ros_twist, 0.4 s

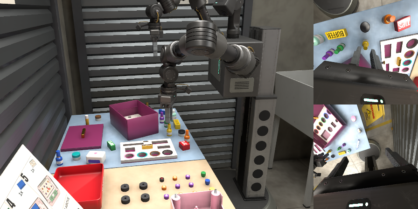R 456 -34 329, 0 0 -100, 0 -100 0, 110. L 411 310 84, 0 0 -100, 33 94 0, 28. Base. Camera 500 1444 553, -3 -94 -33, -100 4 -2

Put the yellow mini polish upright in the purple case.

right_twist: {linear: {x: 0.000, y: 0.000, z: 0.000}, angular: {x: 0.00, y: 0.00, z: 0.00}}
right_gripper: {position: 0.110}
left_twist: {linear: {x: -0.002, y: -0.001, z: -0.037}, angular: {x: 0.00, y: 0.00, z: 0.00}}
left_gripper: {position: 0.028}
cmd_vel: {linear: {x: 0.000, y: 0.000}, angular: {z: 0.000}}
